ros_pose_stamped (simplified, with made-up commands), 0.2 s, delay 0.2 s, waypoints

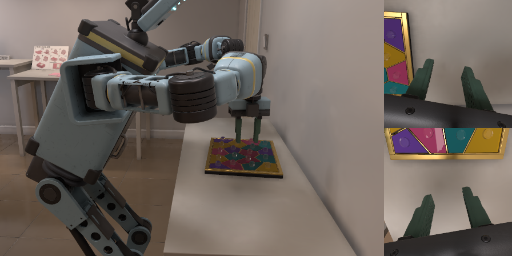R 472 -206 137, 0 0 -100, 99 14 0, 42. L 451 248 156, -1 0 -100, 25 97 0, 41. Base. Camera 334 -1221 472, -2 96 -29, 100 3 2
right_pose: {position: {x: 0.4724, y: -0.2057, z: 0.1371}, orientation: {x: 0.656, y: 0.755, z: 0.001, w: 0.000}}
right_gripper: {position: 0.0416}
left_pose: {position: {x: 0.4506, y: 0.2480, z: 0.1560}, orientation: {x: -0.128, y: -0.992, z: -0.002, w: 0.004}}
left_gripper: {position: 0.0413}
base: {forward: 0.0000, left: 0.0000, turn_left: 0.000}

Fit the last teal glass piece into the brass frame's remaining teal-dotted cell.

right_pose: {position: {x: 0.4481, y: -0.2624, z: 0.1531}, orientation: {x: 0.653, y: 0.758, z: 0.004, w: -0.003}}
left_pose: {position: {x: 0.4509, y: 0.2473, z: 0.1568}, orientation: {x: -0.133, y: -0.991, z: -0.004, w: 0.005}}
base: {forward: 0.0001, left: 0.0000, turn_left: 0.000}
